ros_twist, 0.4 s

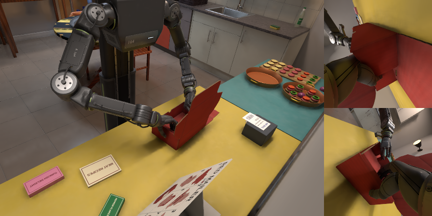R 460 -100 61, 30 23 -93, -16 97 19, 38, tips 12 14 105, 17 66 105, 3 64 106, -11 65 103, -23 67 92. L 449 116 50, 89 8 -45, -8 100 2, 0, tips 12 -37 102, 19 -47 107, 8 -46 106, -8 -28 96, -23 -40 92. Base. Camera 915 -619 718, -56 57 -61, 66 74 8

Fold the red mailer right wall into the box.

right_twist: {linear: {x: 0.014, y: -0.032, z: -0.053}, angular: {x: -0.27, y: -0.50, z: -0.14}}
right_gripper: {position: 0.037}
right_thumb: {thumb_x: 0.000, thumb_y: 0.000, thumb_z: 0.000}
right_index: {index_x: 0.000, index_y: 0.000, index_z: 0.000}
right_middle: {middle_x: 0.000, middle_y: 0.000, middle_z: 0.000}
right_ring: {ring_x: 0.000, ring_y: 0.000, ring_z: 0.000}
right_little: {little_x: 0.000, little_y: 0.000, little_z: 0.000}
left_twist: {linear: {x: 0.000, y: 0.000, z: 0.000}, angular: {x: 0.00, y: 0.00, z: 0.00}}
left_gripper: {position: 0.000}
left_thumb: {thumb_x: 0.000, thumb_y: 0.000, thumb_z: 0.000}
left_index: {index_x: 0.000, index_y: 0.000, index_z: 0.000}
left_middle: {middle_x: 0.000, middle_y: 0.000, middle_z: 0.000}
left_ring: {ring_x: 0.000, ring_y: 0.000, ring_z: 0.000}
left_little: {little_x: 0.000, little_y: 0.000, little_z: 0.000}
cmd_vel: {linear: {x: 0.000, y: 0.000}, angular: {z: 0.000}}
